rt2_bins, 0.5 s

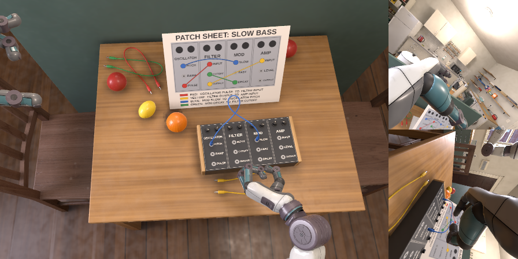R 850 -246 161, 87 29 -41, -32 95 0, 12, tips 24 36 134, 26 81 136, 9 54 92. L 679 205 701, 70 -70 -16, -71 -69 -13, 97, tips 21 14 152, 24 -129 153, 6 -78 136. Base. Camera 535 -169 1154, 32 15 -94, 42 -91 0

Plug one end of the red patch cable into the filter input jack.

0 128 128 128 128 128 128 231 128 128 128 128 128 128 128 128 128 128 128 128 128 128 128 71 128 128 128 128 128 128 129 133 112 128 128 128
